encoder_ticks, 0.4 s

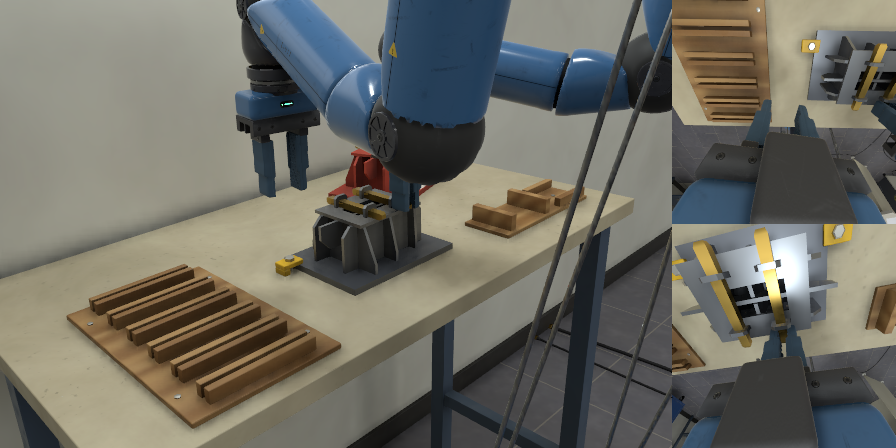R joints -23 2 99 0 -101 23, 420 -70 98, 0 0 -100, 1 -100 0, 11. L joints -13 6 108 0 -113 3, 451 134 172, 0 0 -100, -17 -99 0, 36. Torso joints 845. Base. Camera -210 631 438, 70 -62 -37, -68 -74 -4
1786,2071,3173,2051,901,2306,11,1904,2114,3275,2045,757,2082,36,845,0,0,2048

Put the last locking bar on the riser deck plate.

1788,2073,3170,2050,904,2305,0,1903,2114,3275,2044,756,2082,36,845,0,0,2048
